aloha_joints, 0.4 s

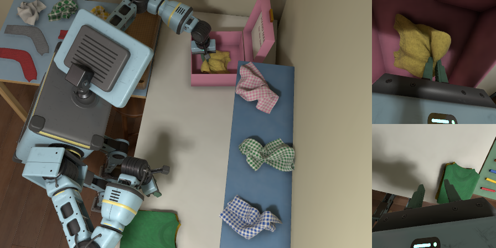R joints 135 60 -90 139 90 -90 50, 395 -227 970, 26 0 -97, 48 -86 13, 49. L joints 127 73 -108 97 87 -72 -59, 509 478 834, 13 2 -99, -98 -12 -13, 8. Torso joints 367. Base. Camera 578 -639 2399, -7 43 -90, 99 13 -1
[2.213, 1.280, -1.893, 1.685, 1.511, -1.253, -1.031, 0.07, 2.360, 1.039, -1.576, 2.430, 1.571, -1.567, 0.864, 0.45, 0.367, 0.000, 0.000, 0.000]

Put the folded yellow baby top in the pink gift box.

[2.208, 1.266, -1.891, 1.659, 1.539, -1.278, -1.050, 0.06, 2.360, 1.039, -1.576, 2.430, 1.571, -1.567, 0.865, 0.45, 0.367, 0.000, 0.000, 0.000]
